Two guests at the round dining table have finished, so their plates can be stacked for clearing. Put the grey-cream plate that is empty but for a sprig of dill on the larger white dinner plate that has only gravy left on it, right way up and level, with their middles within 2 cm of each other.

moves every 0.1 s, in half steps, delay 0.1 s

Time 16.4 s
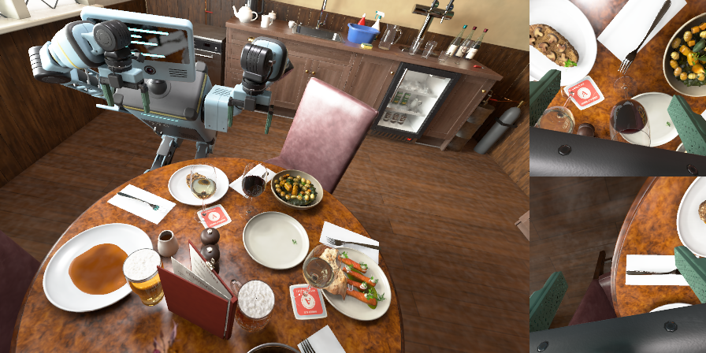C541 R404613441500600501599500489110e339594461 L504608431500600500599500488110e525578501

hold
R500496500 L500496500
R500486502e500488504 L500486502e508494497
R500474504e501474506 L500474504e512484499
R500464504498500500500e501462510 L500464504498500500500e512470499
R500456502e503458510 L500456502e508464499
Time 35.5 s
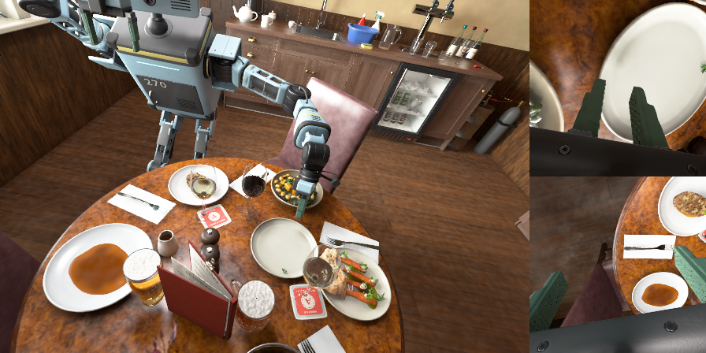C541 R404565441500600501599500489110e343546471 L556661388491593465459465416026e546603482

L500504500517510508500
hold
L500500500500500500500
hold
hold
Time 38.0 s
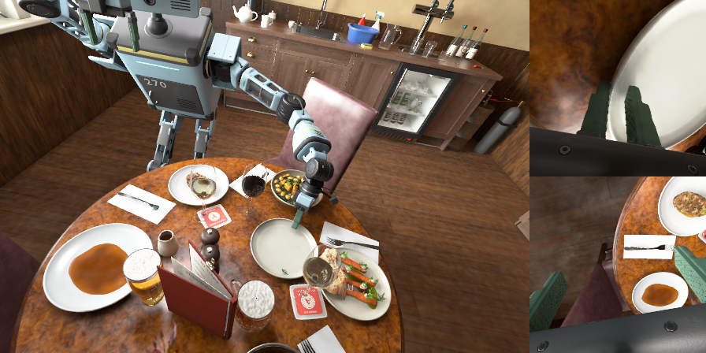C541 R404565442500600501599500489110e343546471 L555673386480590461459456420017e543610480

hold
hold
L500514502500500500496
L500512502
L498510500502500500497
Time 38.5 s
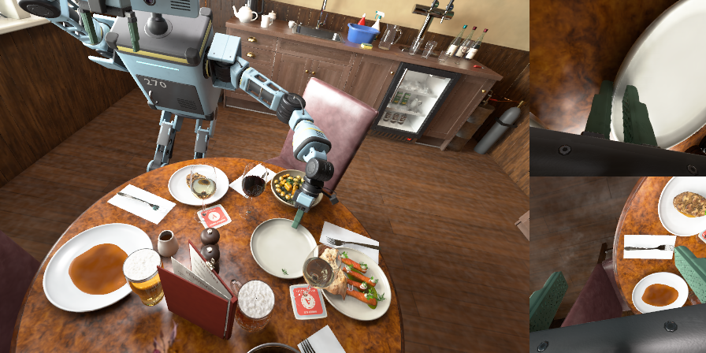C541 R404565442500600501599500489110e343546471 L555674386480590460459455421012e543610480

L498508500500500500500
L498498498496500502497e505494508
L498484498492500505500e510488515
L498470496487500507500e514488521
L498466496483500508500
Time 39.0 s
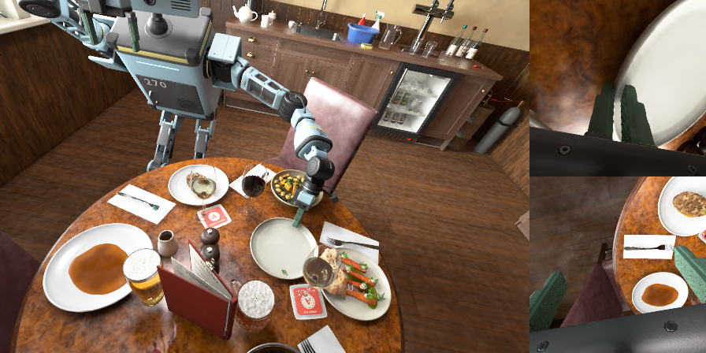C541 R404565441500600501599500489110e342546471 L555670386477586455460449424008e546609484

L497464494483500510500
L497462494483500510497
L495466492485500508500
L497470494487500507500
L498478496490500505506
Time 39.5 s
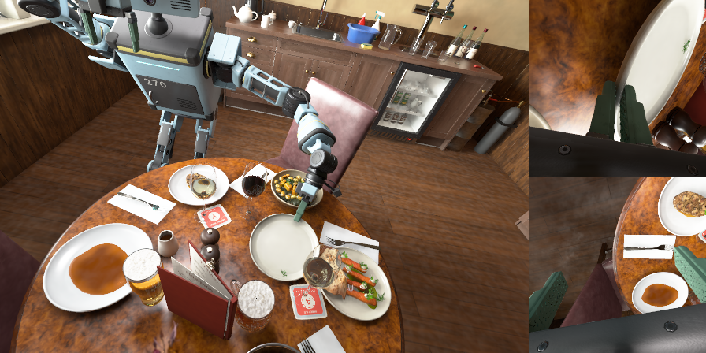C541 R404565441500600501599500489110e342546471 L554662384471577444464437431007e549607489

hold
L500494500
hold
hold
hold
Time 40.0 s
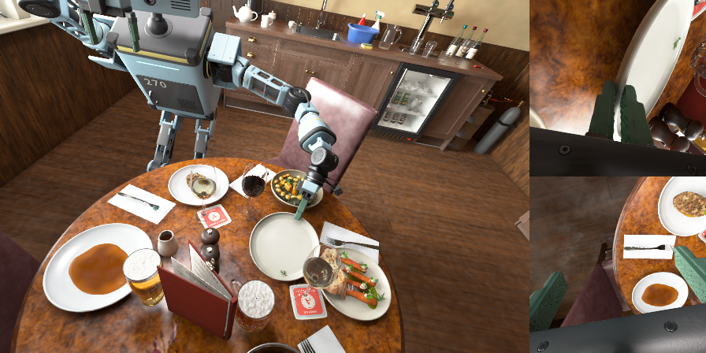C541 R404565441500600501599500489110e342546471 L554661384470576442465435433008e549607489

L500500500491490491507
L500500500486480479500
L500498502485476475500
L498494500484476478500
L498496498484478480500
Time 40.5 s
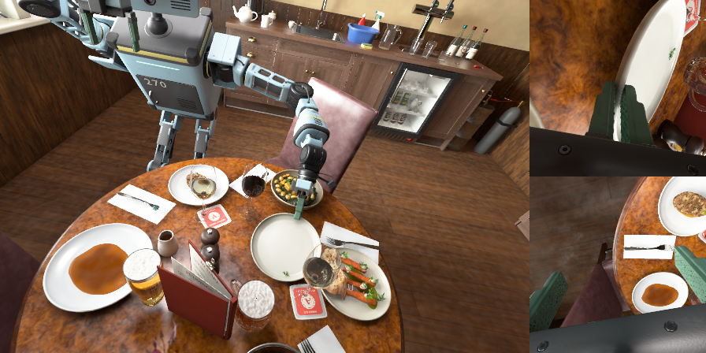C541 R404565441500600501599500489110e342546471 L554661384493573432465434434008e552603497

L498498498486478481500
L498498498488478481500
L500498500488478479500
L502498500486478479500
L502498498486476477500
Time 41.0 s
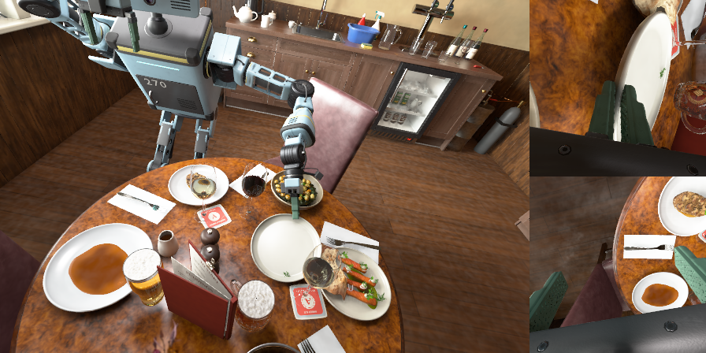C541 R404565441500600501599500489110e342546471 L554661384521563425466433434008e553603498

L502496498486476477500
L500494498488484485500
hold
L502498500
hold
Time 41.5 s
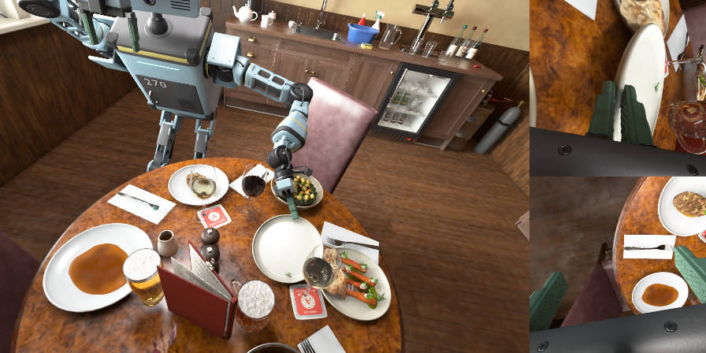C541 R404565441500600501599500489110e342546471 L554660384536555424466432435008e552606497

L500498500498500500500
L500492498493500507500
L500484496487500511500
L498482496485500514500
L498486498485498514500
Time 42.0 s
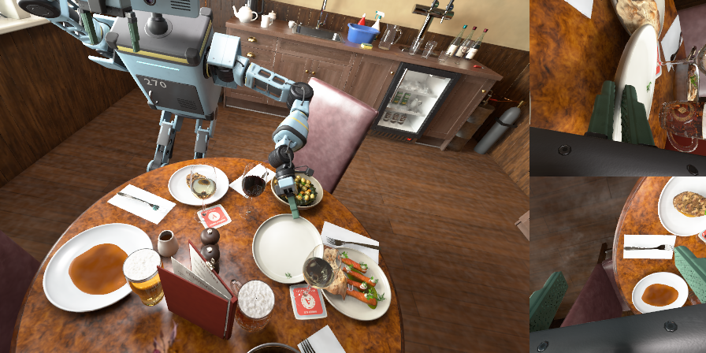C541 R404565441500600501599500489110e342546471 L554658383532552421471426440009e553605498

L498490498487498513500
L498492498489500511490
L500494500493500507500
L500494500492500503500
L500492500
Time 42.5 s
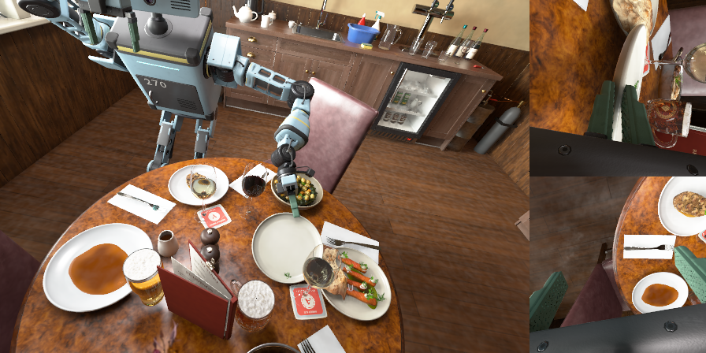C541 R404565441500600501599500489110e342546471 L554657383529548417478420445009e553604499

L500492500494500501500
L500490502492500501500
L499488508492504503500
L497488510492506503500
L499490512492506503500
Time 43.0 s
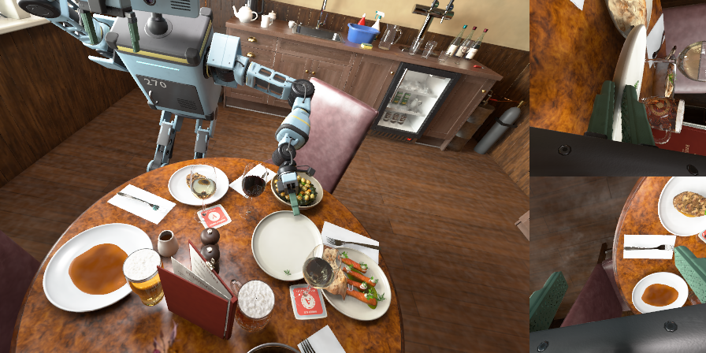C541 R404565441500600501599500489110e342546471 L554655384526545415477417449009e554602502

L499494510492504503500
L501494506
L500494502
hold
hold
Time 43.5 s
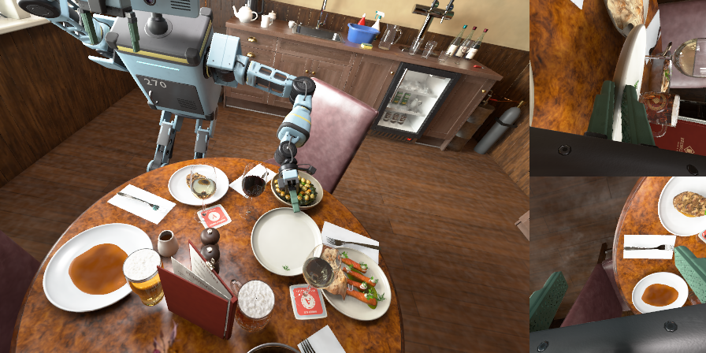C541 R404565441500600501599500489110e342546471 L554655386525544414477416451009e555601503

L500496500496502500500
hold
hold
hold
hold
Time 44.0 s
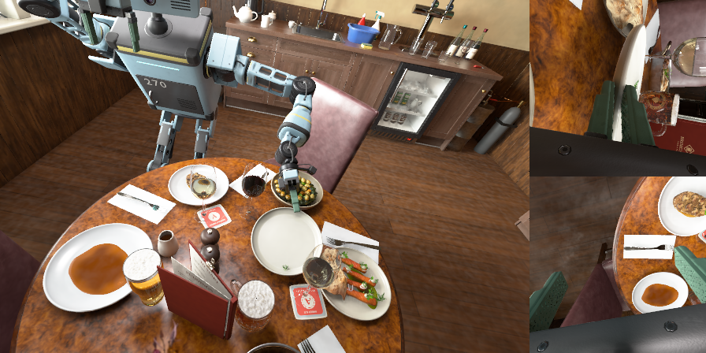C541 R404565441500600501599500489110e342546471 L554655386524544413476416451009e555601504

L498494498
L498494496
hold
hold
hold
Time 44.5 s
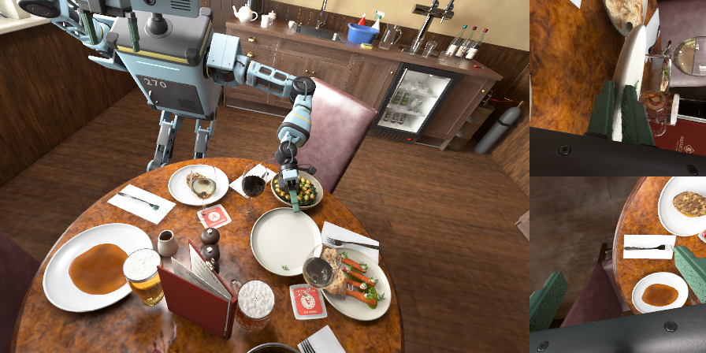C541 R404565441500600501599500489110e342546471 L553654386524544413476416451009e555601503

L502490502
L505484506494500503500
L509474509
L511468513494500503500
L514454515492498503500
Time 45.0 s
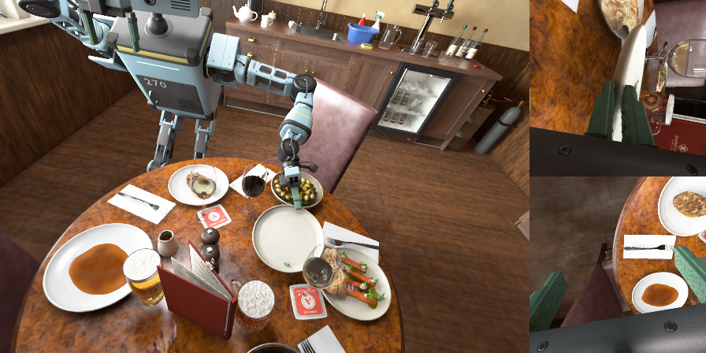C541 R404565441500600501599500489110e342546471 L555650388523542412477415453009e555598506

L516444518490498505500
L518430520488500505500
L518418520488500503500e506468538
L516410518488500505500e502468540
L514402517486500505500e502470540
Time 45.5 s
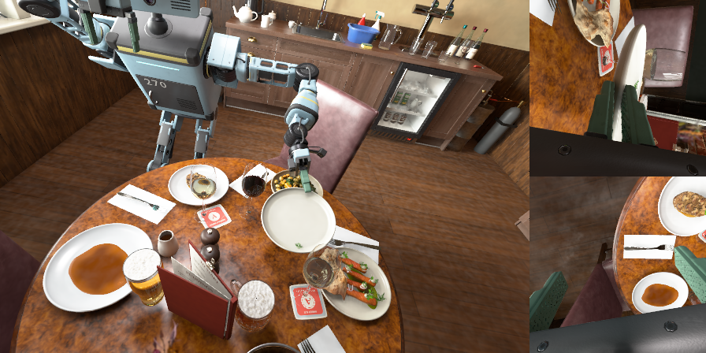C541 R404565441500600501599500489110e343546471 L560632393522537410481411459009e557589516

L509400513486500505500
L501398508486498505500
L486414505490498505500
L472420501488500503500
L460430500488500503500
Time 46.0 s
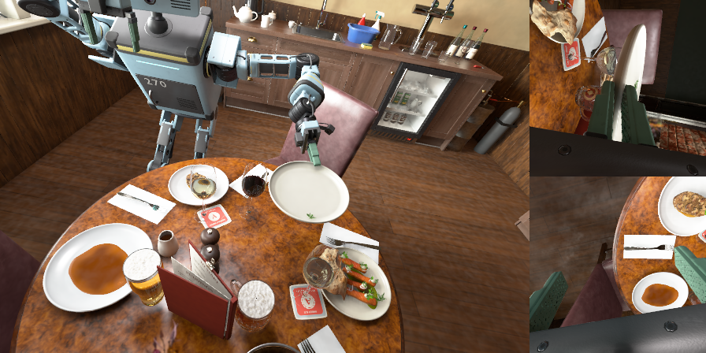C541 R404565441500600501599500489110e342545471 L558608396521531407485407466009e557582523

L448440499490500503500
L433454497492500503500
L421466494492500503500
L411478493
L403484492494500503500
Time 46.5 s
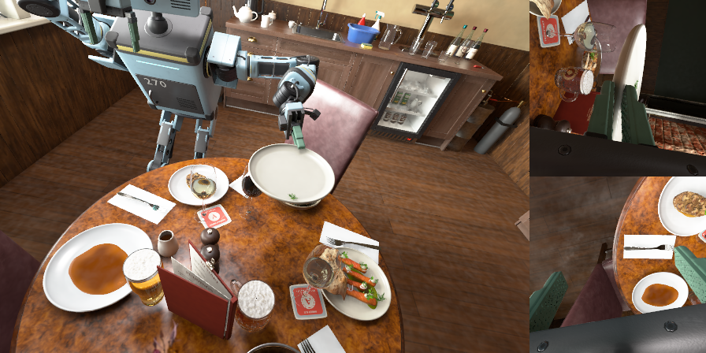C541 R404565441500600501599500489110e342545471 L539598395522528407487406469009e557585518

L398488488494500501500
L398492486
L398494484494502501500
L400494482
L401496478494500503500
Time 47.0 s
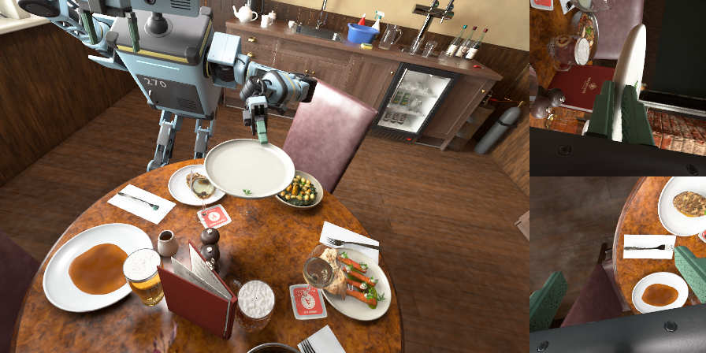C541 R404565441500600501599500489110e342545471 L512597391523526406487405470009e552600496

L401496476
L401498472
L400500470e432534407
L400502470
L402500470494500501500
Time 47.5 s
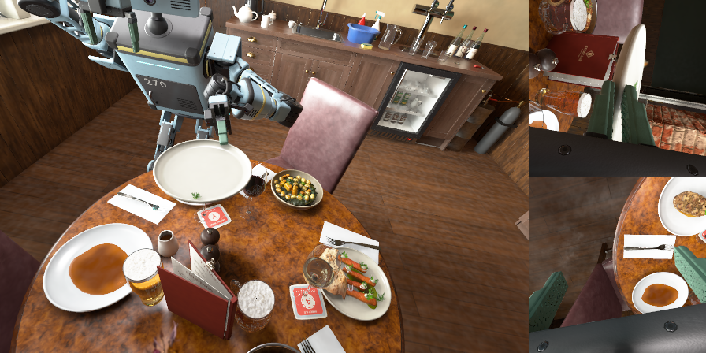C541 R404565441500600501599500489110e343546471 L485597384524526406488405470009e535612470

L405504472
L405510472
L407514472
L409520473e425508456
L411528473498502500500
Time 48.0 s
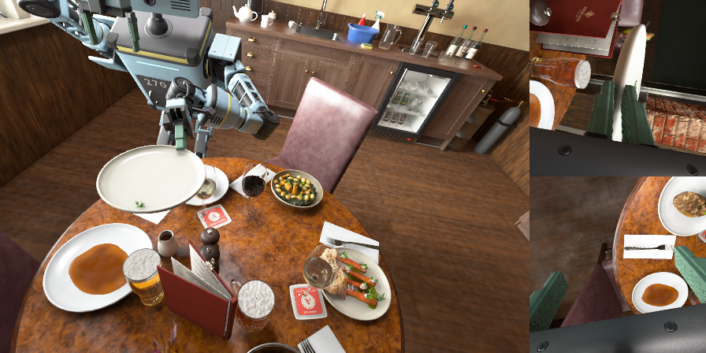C541 R404565441500600501599500489110e343546471 L460601376524526406488405471009e513617453

L415532473
L415542473
L417544474
L421546476
L429544477498500500500
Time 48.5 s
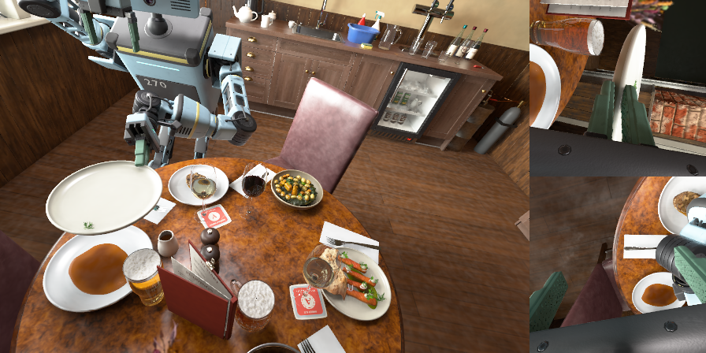C541 R404565441500600501599500489110e343546471 L437612368524526406488405471009e493621447

L438540480
L446532484498502502500e453502493
L456526486498502502500e463500496
L469518489
L479512494
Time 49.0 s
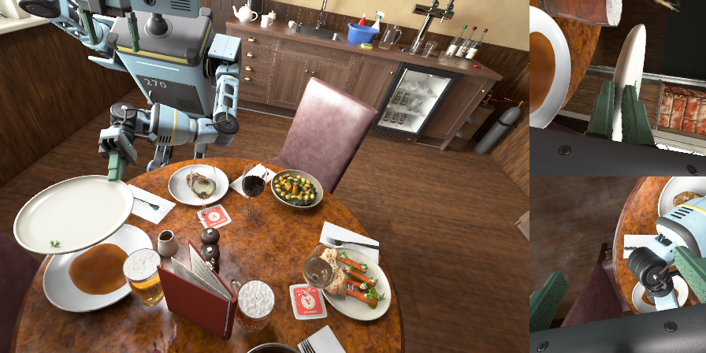C541 R404565441500600501599500489110e343546471 L424621364524527407488406469009e480623445

L488506497
L494502499
hold
hold
L500496502
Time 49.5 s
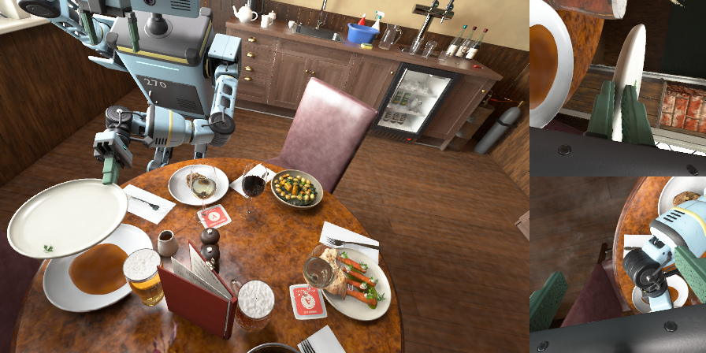C541 R404565441500600501599500489110e343546471 L422622363524527407488406469009e478623445

L500498500494500503500
L498510498483500510500
L498524498472500517500
L496532496468500521500
L495530492466500522500
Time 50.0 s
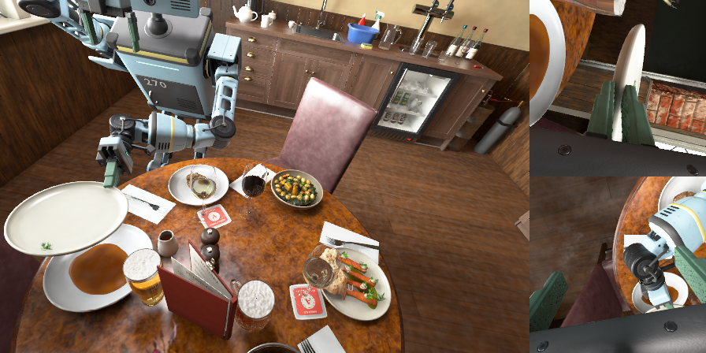C541 R404565441500600501599500489110e342546471 L422627362522514403498401485009e479629448

L491530493466502522500
L493526493472502519500
L500502500494500503500
L505476508517498486500
L507462511526500481500e510466483
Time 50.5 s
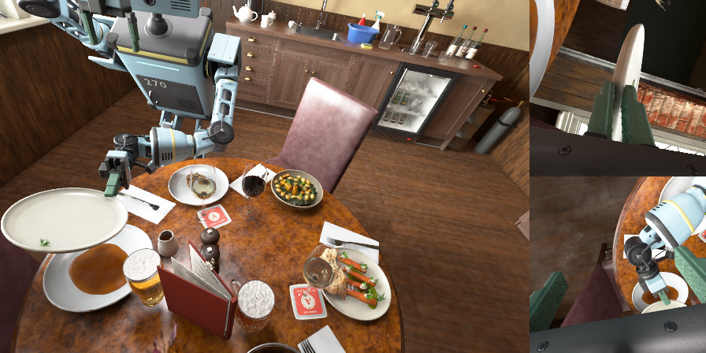C541 R404565441500600501599500489110e343546471 L421630361521506402504400494010e478633450

L507464509526500479500e506460481
L505462506526500479500
L502464504524500481500
L500476502513500489500
hold
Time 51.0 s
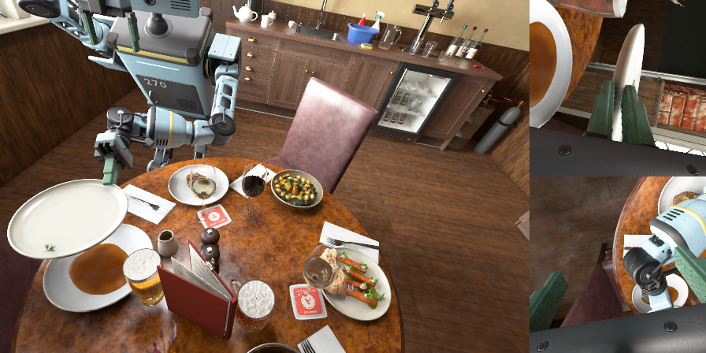C541 R404565441500600501599500489110e342546471 L422622363524527407487406469009e478623446

hold
hold
L500500500489500507500
L500504500477500512500
L498512498470500517500
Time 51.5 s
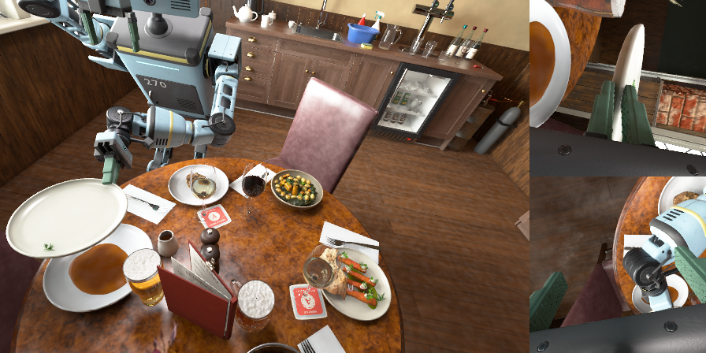C541 R404565441500600501599500489110e342546471 L422623363523521405491403476010e479625446

L496520496468500519500
L495524494468500521500
L493524493468500521500
L491524491468500521500
L491522491472500519500
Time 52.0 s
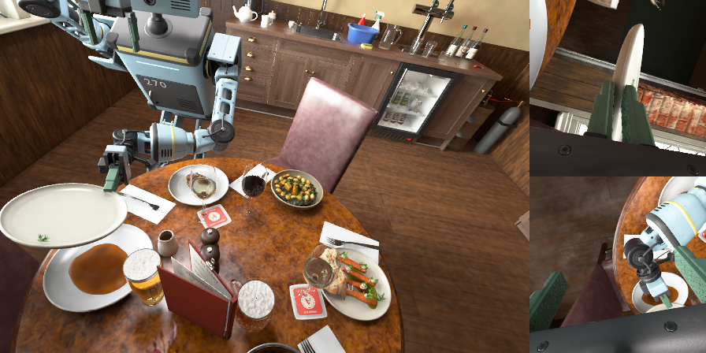C541 R404565441500600501599500489110e342546471 L420630361521497402510401505010e477634450

L498502498492500505500
L505480510517500488500e517480488
L511464513526500479500
L509468511526500479500
L505470508524500481500
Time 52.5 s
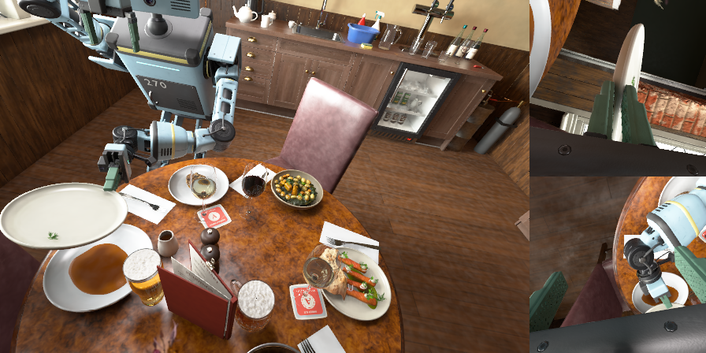C541 R404565441500600501599500489110e343546471 L422626362522510403501400490010e479630448

L503474506522500482500
L502478504518500484500
L502486502513500489500
L500492500505500493500
hold
